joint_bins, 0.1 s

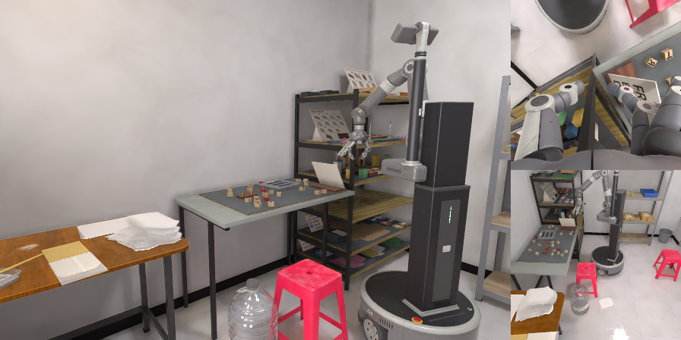R joints 13 6 33 127 -20 57 -71, 429 130 242, 0 0 -100, 17 98 0, 40, tips 0 -33 176, 30 124 157, 0 30 178, -30 122 159. Torso joints 742. Base. Camera -1285 1290 491, 95 -26 -17, -27 -96 -1

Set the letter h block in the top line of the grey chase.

128 128 128 128 128 128 128 67 128 128 128 128 128 128 128 128 128 128 128 128 128 135 128 136
